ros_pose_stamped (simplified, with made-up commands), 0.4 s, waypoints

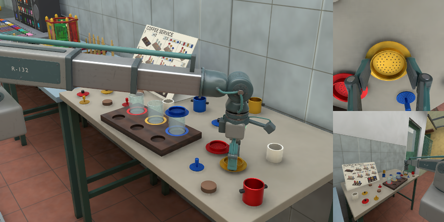R 621 -497 22, 0 0 -100, -80 -60 0, 58. Base. Camera -68 -1116 585, 54 74 -41, 81 -59 -2
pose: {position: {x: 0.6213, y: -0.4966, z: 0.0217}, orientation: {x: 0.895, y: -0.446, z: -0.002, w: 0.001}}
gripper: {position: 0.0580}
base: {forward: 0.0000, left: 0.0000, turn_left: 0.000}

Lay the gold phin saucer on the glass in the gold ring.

pose: {position: {x: 0.6202, y: -0.4768, z: 0.0805}, orientation: {x: 0.895, y: -0.446, z: -0.002, w: 0.000}}
gripper: {position: 0.0491}
base: {forward: 0.0000, left: 0.0001, turn_left: 0.000}
